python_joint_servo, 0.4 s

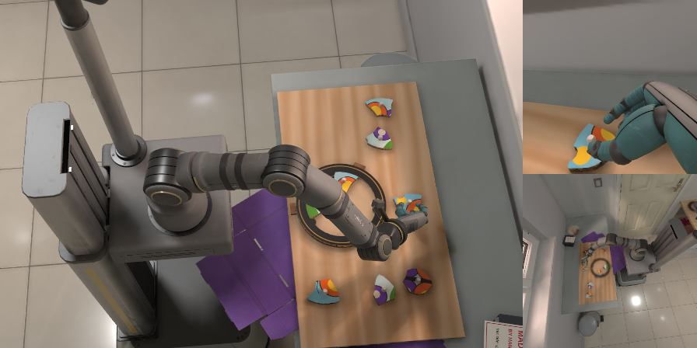R joints 10 64 -11 81 -77 -52 107, 613 -1 827, 7 76 -65, 99 -10 -1, 16, tips 13 19 105, 12 59 106, 6 37 62. Torso joints 567. Base. Camera 247 -712 2503, 0 44 -90, 100 -7 -3
arm.servo_j([0.179, 1.122, -0.184, 1.418, -1.342, -0.913, 1.862])
arm.gripper.move(0.016)
arm.move_thumb(0.013, 0.019, 0.105)
arm.move_index(0.012, 0.059, 0.106)
arm.move_middle(0.006, 0.037, 0.062)
torso.move(0.567)
base.move(0.000, 0.000, 0.000)

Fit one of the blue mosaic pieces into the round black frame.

arm.servo_j([0.185, 1.188, -0.196, 1.299, -1.409, -0.947, 1.926])
arm.gripper.move(0.017)
arm.move_thumb(0.013, 0.018, 0.104)
